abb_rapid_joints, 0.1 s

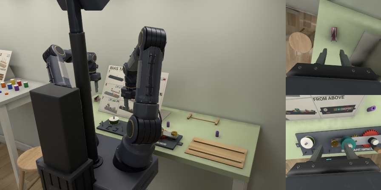R joints -49 29 -8 109 -13 56 50, 334 17 115, 0 0 -100, 0 -100 0, 65. L joints 40 39 33 68 -40 76 6, 527 447 92, 0 -1 -100, 19 -98 1, 40. Torso joints 493. Base. Camera -662 -608 663, 81 46 -37, 48 -87 -2
T_ROB_R: MoveAbsJ [-49.3,29.3,-8.0,109.4,-12.9,55.7,50.2], vmax, fine, tool0;
T_ROB_R: g_MoveTo 65.2;
T_ROB_L: MoveAbsJ [40.2,39.4,32.6,67.5,-40.2,76.1,5.8], vmax, fine, tool0;
T_ROB_L: g_MoveTo 40.2;
Set_torso [493.0];
Set_base [0.0,0.0,0.0];

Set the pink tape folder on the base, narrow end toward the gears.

T_ROB_R: MoveAbsJ [-45.0,22.8,-10.0,114.2,-14.9,56.2,44.9], vmax, fine, tool0;
T_ROB_L: MoveAbsJ [36.9,45.4,30.7,59.0,-41.6,77.2,6.4], vmax, fine, tool0;
Set_base [0.0,0.1,0.0];
